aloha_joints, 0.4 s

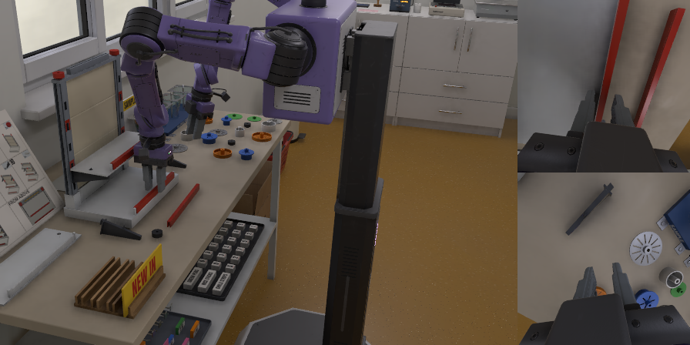R joints 125 2 4 115 -112 -5 57, 458 -225 854, 21 1 -98, 82 -54 17, 27. L joints 103 17 37 100 -70 -47 -6, 441 115 818, 0 0 -100, -100 2 0, 27. Torso joints 823. Base. Camera -199 1437 1521, 23 -88 -41, -96 -27 3
[1.803, 0.302, 0.645, 1.749, -1.223, -0.815, -0.099, 0.29, 2.181, 0.038, 0.074, 2.001, -1.949, -0.095, 0.995, 0.29, 0.823, 0.000, 0.000, 0.000]

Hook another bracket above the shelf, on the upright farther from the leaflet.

[1.978, 0.482, 0.556, 1.979, -1.272, -0.809, -0.114, 0.29, 1.974, 0.401, 0.450, 2.000, -2.114, -0.726, 1.736, 0.29, 0.823, 0.000, 0.000, 0.000]
